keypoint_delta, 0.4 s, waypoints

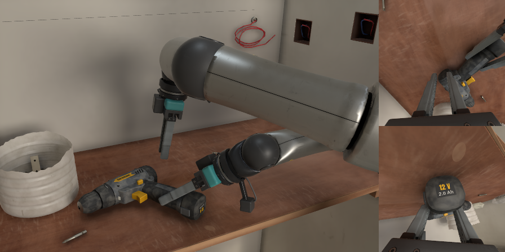R -36 453 675, -75 61 26, -50 -27 -82, 45. L -60 392 776, -17 98 -2, 19 2 -98, 22. Camera 1251, 0 39 92, 100 0 0

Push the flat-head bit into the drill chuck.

R500500500495497492505502507 L599516596489502518514500519
